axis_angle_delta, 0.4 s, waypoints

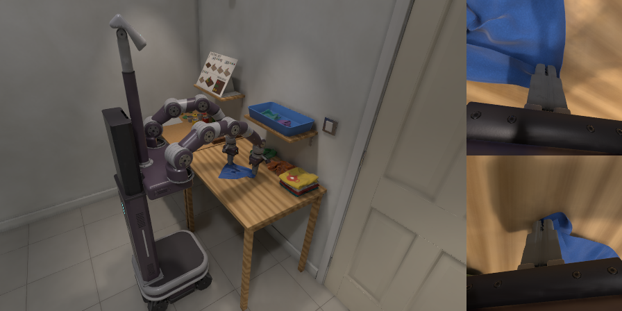R 580 -116 31, -2 7 -100, -94 -35 0, 2. L 508 62 32, -1 0 -100, -34 94 1, 2. Base. Camera -294 -1190 951, 48 72 -50, 84 -54 2

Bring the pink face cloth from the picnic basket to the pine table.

right position: 0.1 0.0 0.1; rotation: 0.26 -0.94 -0.21 0.5; gripper: 0.4
left position: 0.0 -0.1 0.1; rotation: 0.14 -0.99 -0.07 0.4; gripper: 0.0
base: 0.0 0.0 0.0
